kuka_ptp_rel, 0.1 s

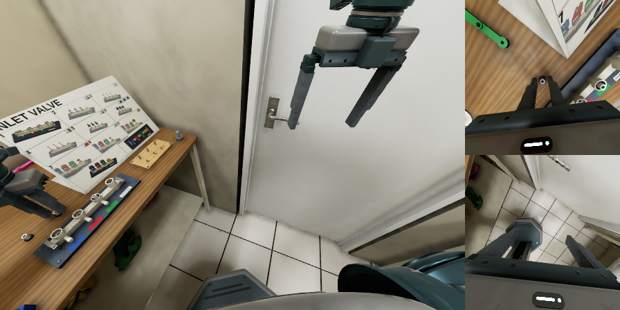R joints -13 137 40 125 -42 79 -121, 391 -267 316, 0 0 -100, -12 -99 0, 128. L joints 103 84 -107 115 -91 86 -134, 452 521 24, 0 0 -100, 26 -97 0, 28. Torso joints 637. Base. Camera 133 -13 514, 69 -12 -72, -18 -98 0

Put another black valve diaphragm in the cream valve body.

L: PTP_REL {A1 -0.02, A2 -0.07, A3 -0.01, A4 -0.07, A5 0.04, A6 -0.02, A7 -0.01}
L: GRIP(9.2)
